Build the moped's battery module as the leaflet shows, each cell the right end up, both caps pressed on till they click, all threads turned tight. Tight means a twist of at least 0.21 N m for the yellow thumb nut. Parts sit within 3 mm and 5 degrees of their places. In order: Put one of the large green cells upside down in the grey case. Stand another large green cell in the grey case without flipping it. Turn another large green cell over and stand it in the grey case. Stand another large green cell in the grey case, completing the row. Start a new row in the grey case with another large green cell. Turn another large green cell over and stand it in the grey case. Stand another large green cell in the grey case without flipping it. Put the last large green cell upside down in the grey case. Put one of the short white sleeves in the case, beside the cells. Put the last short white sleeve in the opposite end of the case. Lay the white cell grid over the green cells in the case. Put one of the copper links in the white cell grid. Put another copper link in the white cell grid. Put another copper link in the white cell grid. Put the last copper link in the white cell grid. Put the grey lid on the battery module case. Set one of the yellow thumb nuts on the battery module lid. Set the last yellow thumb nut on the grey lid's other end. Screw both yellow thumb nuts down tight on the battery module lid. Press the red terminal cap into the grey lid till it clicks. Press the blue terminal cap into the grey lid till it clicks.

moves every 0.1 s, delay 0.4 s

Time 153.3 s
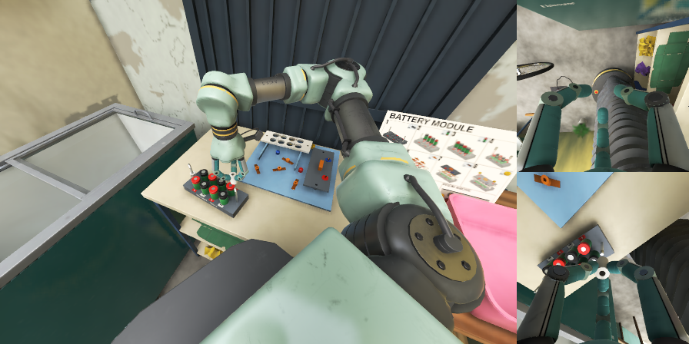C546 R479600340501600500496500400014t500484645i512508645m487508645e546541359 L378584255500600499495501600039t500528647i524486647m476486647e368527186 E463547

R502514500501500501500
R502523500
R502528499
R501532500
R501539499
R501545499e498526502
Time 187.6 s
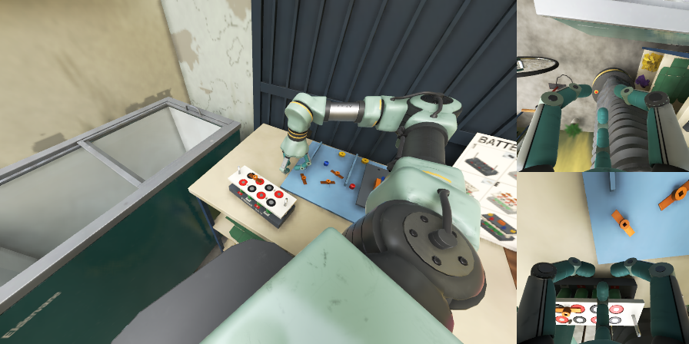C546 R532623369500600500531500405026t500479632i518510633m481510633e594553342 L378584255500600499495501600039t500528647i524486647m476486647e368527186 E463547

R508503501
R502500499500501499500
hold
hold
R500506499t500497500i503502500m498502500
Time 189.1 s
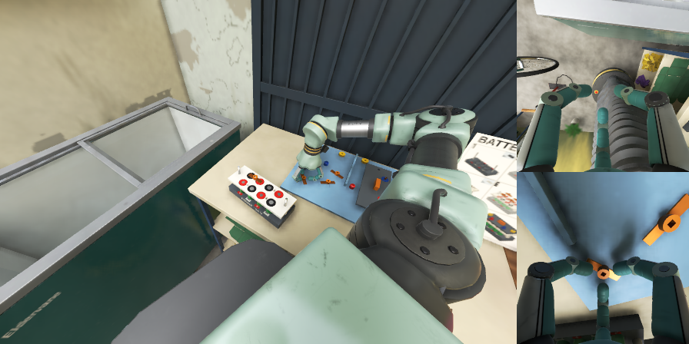C546 R546641373500600500511500401032t500476632i521512633m479512633e602558336 L378584255500600499495501600039t500528647i524486647m476486647e368527186 E463547

Rt500506500i496497500m505497500
Ri496497500
Rt500504500i496497500m505497500
Ri496498500
Rt500501500i499500499m501500499
Rt500501499i496498498m503498498
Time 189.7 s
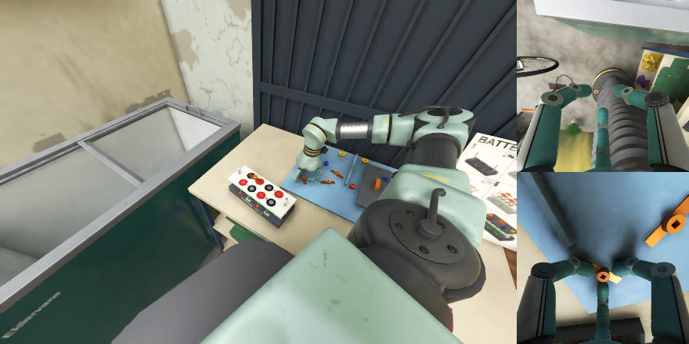C546 R546642373500600500511500401025t500480632i518511633m482510633e601558336 L378584255500600499495501600039t500528647i524486647m476486647e368527186 E463547

Rt500502499i495497497m505497497
R500497499t500502498
R500489499t500502499
R499477498500499500500
R494461494500496500500
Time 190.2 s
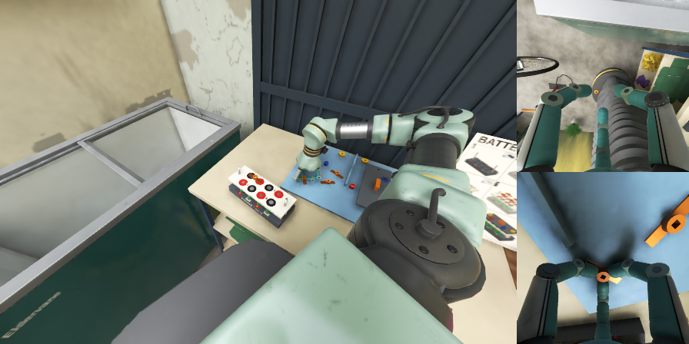C546 R546642373500600500511500401017t500484632i515508632m486508632e601558336 L378584255500600499495501600039t500528647i524486647m476486647e368527186 E463547

R488450488500492500500
R478449480500486500500
R470455474500481500500e492489508 Le500499502
R464462470500477500500
R462466468500476500500
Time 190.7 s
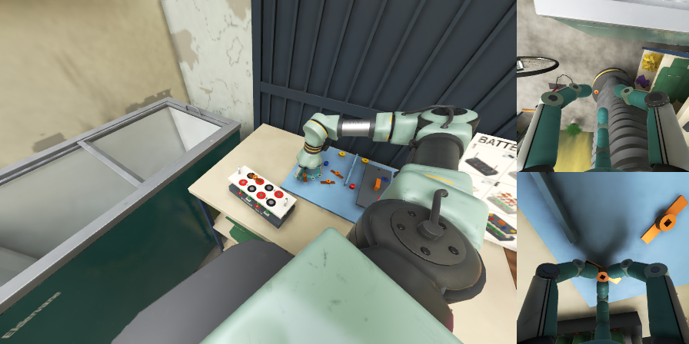C546 R546637373500600500512500401014t500484632i513507632m488507632e602557335 L378584255500600499495501600039t500528647i524486647m476486647e368527186 E463547

R462468467500475500500
R462469466500475500500
R462470467500475500500
R462470467500475500500
R462473467499476500500
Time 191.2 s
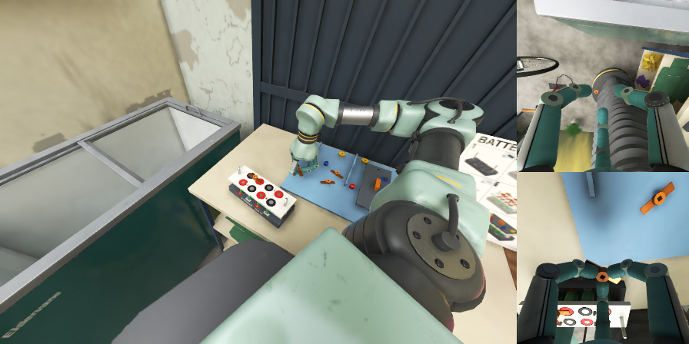C546 R535620364500600501536501407014t500484632i513507632m488507632e600554337 L378584255500600499495501600039t500528647i524486647m476486647e368527186 E463547

R463478469499477500500
R472493475499482500500
R481507483500487500500
R491512491
hold
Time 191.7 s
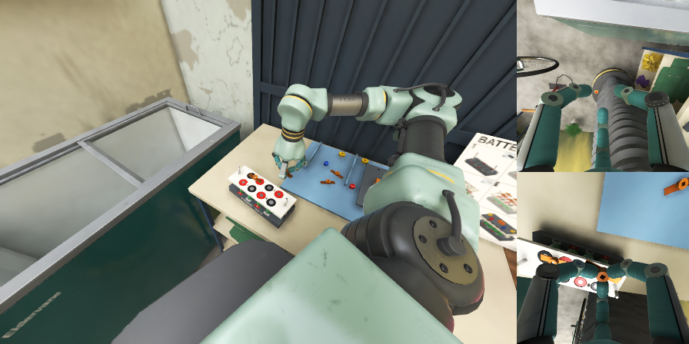C546 R520609351500600501565501424014t500484632i513507632m488507632e590549345 L378584255500600499495501600039t500528647i524486647m476486647e368527186 E463547

hold
hold
hold
R501509499499500501500
R501519498498499502500
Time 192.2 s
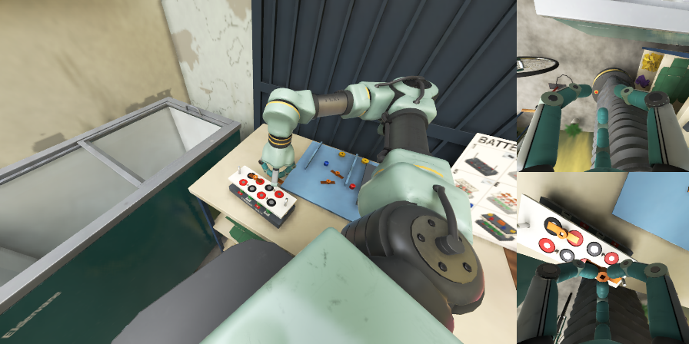C546 R512609345500600501577501436014t500484632i513507632m488507632e582547349 L378584255500600499495501600039t500528647i524486647m476486647e368527186 E463547

R501530498498499503500
R501534498
R501530499500499502500
R501523499
R501517499
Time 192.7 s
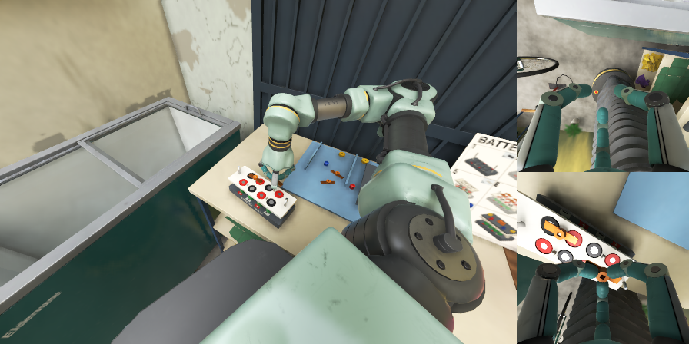C546 R512613345499600500577501437014t500484632i513507632m488507632e583549349 L378584255500600499495501600039t500528647i524486647m476486647e368527186 E463547

R500513499e497503501
R501509499e497501501
hold
hold
R500499499
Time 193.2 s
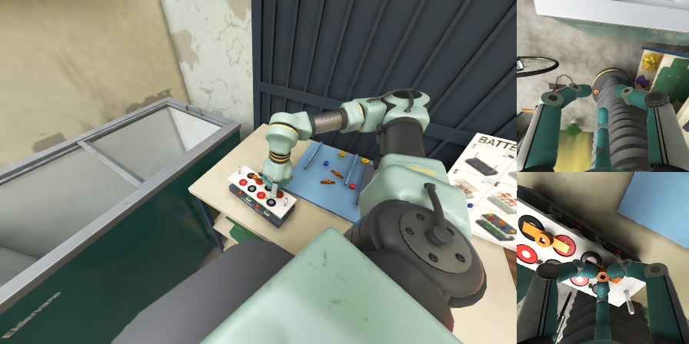C546 R512623344497600499578502437014t500484632i513507632m488507632e584554349 L378584255500600499495501600039t500528647i524486647m476486647e368527186 E463547

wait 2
Rt500501499i498499499m502499499
Rt500499500i499500500m501500500
Rt500498500i501501500m499501500
Rt500497500i503501500m497502500
Rt500496500i504502500m496502500
Rt500498500
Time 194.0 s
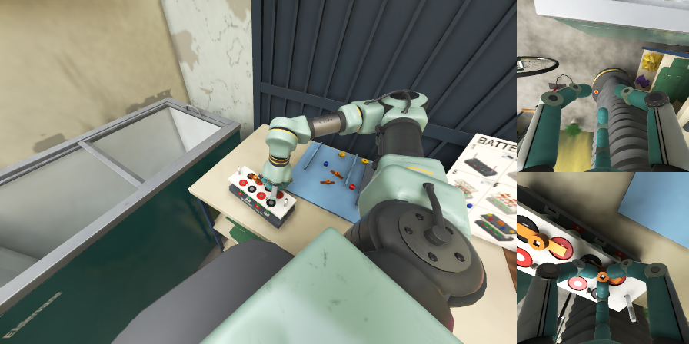C546 R512626344497600499578502437014t500484632i513507632m488507632e583555349 L378584255500600499495501600039t500528647i524486647m476486647e368527186 E463547

Rt500499500m497502500
Ri501501500
R501493499
R501482499
R502465500i500501501
R506447501500501500500
R518448506500502500500t500499501
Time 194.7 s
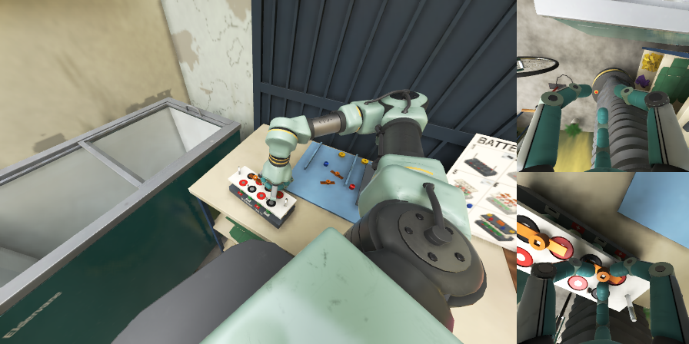C546 R512626344497600499578502437024t500480632i518509632m483510632e583555349 L378584255500600499495501600039t500528647i524486647m476486647e368527186 E463547

R537467513500505499500
R554493520500507499500
R564513524500508499500
R567523525500508499500
R568528525500508498500
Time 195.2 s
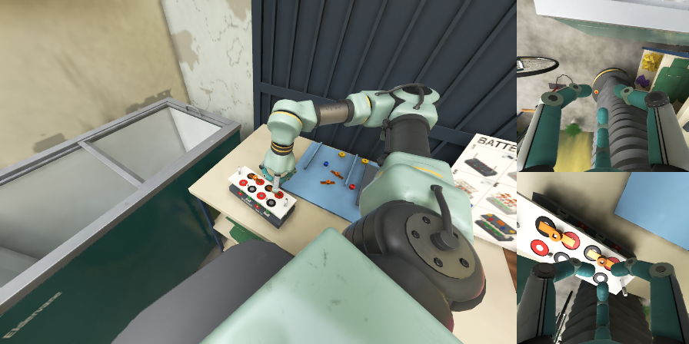C546 R514613345497600499577502437025t500479632i518511633m482510632e586550348 L378584255500600499495501600039t500528647i524486647m476486647e368527186 E463547

R567529525500508498500
R567529525500509498500e531513462
R567529525500509498500e526513465
R567529525501509499500
R562526523501508499500
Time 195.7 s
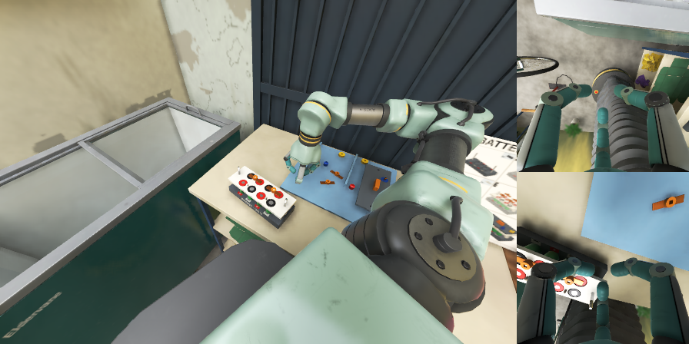C546 R536616354497600499571501429026t500479633i518511633m482510632e604554333 L378584255500600499495501600039t500528647i524486647m476486647e368527186 E463547

R552522519501506499500
R537515513501504499500
R521508507
hold
hold
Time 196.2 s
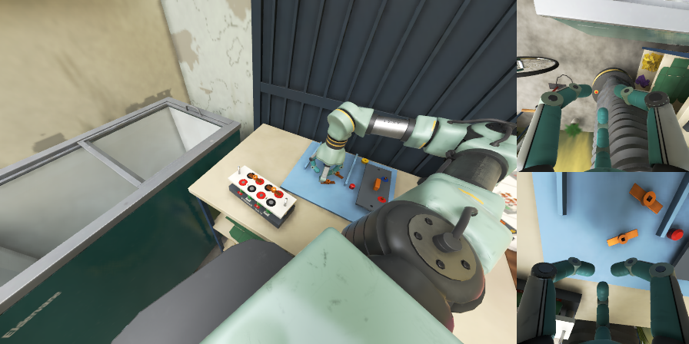C546 R559626364499600499563500422026t500479633i518511633m482510632e615558320 L378584255500600499495501600039t500528647i524486647m476486647e368527186 E463547

hold
hold
hold
hold
R499498499
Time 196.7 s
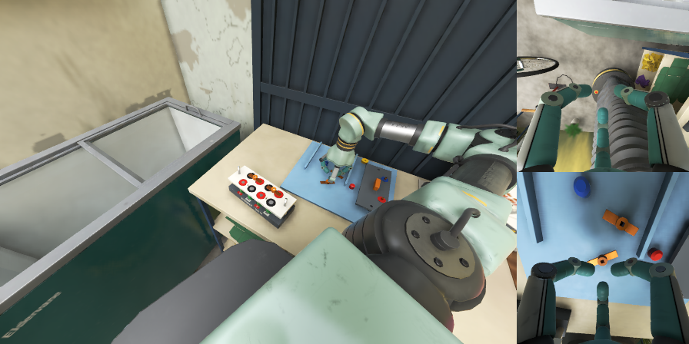C546 R571631368500600500559500419026t500479633i518511633m482510632e617559316 L378584256500600499495501600039t500528647i524486647m476486647e368527186 E463547

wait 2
R499506499t500497500i503501500m497502501
R499514499500500499500
R499522499
R499525499m499501500
R500523499
R500518499
R500510499
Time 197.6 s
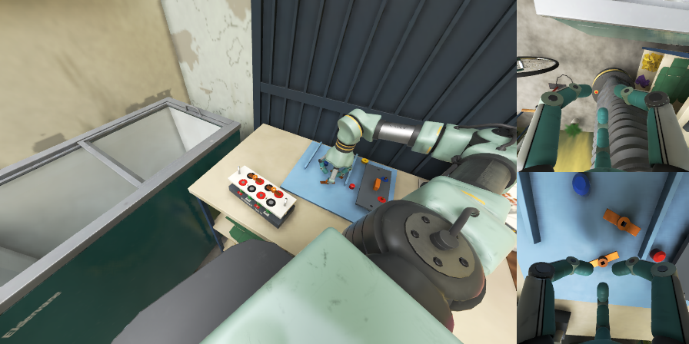C546 R571633368500600500559500419030t500476633i520511633m480511633e617559317 L378584256500600499495501600039t500528647i524486647m476486647e368527186 E463547

hold
hold
hold
Rt500505500i496498500m504497500
Rt500506500i495498500
